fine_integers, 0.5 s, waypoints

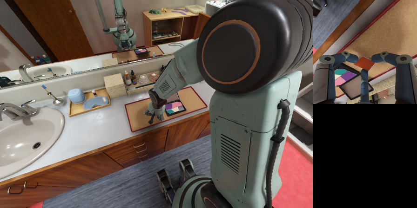R 413 50 47, 24 0 -97, 92 33 22, 35, tips 0 -26 132, 23 13 132, -22 12 132. Base. Camera 52 182 638, 58 -22 -79, -36 -93 0
41262,5007,4747,17002,24005,2054,3542,0,-2573,13225,2278,1254,13220,-2230,1213,13214,0,0,0

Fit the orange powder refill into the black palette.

41156,-3442,4853,25804,15019,3461,3217,0,-2565,13181,1998,1202,13093,-2024,1161,13079,8,1,0
